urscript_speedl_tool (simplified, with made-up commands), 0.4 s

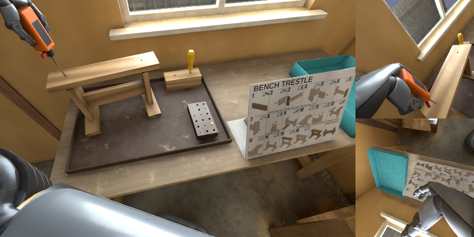R 570 223 347, 26 -1 97, 0 100 1, 90, tips 17 -7 124, 28 99 125, 6 100 124, -17 101 121. L -406 231 471, 0 100 4, -14 4 -99, 35, tips 18 -21 123, 26 -73 124, 6 -72 125, -14 -67 121. Base. Camera 1462, 0 80 60, 100 0 0

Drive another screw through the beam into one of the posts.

right: speedl(in_tool([-0.001, 0.000, 0.001, 0.00, 0.00, 0.00]), a=5)
right: rq_move(15)
right: set_thumb([0.000, 0.000, 0.000])
right: set_index([0.000, 0.000, 0.000])
right: set_middle([0.000, 0.000, 0.000])
right: set_ring([0.000, 0.000, 0.000])
left: speedl(in_tool([0.000, 0.000, 0.003, 0.00, 0.00, 0.00]), a=5)
left: rq_move(201)
left: set_thumb([0.000, 0.000, 0.000])
left: set_index([0.000, 0.000, 0.000])
left: set_middle([0.000, 0.000, 0.000])
left: set_ring([0.000, 0.000, 0.000])
set_base([0.000, 0.000, 0.000])
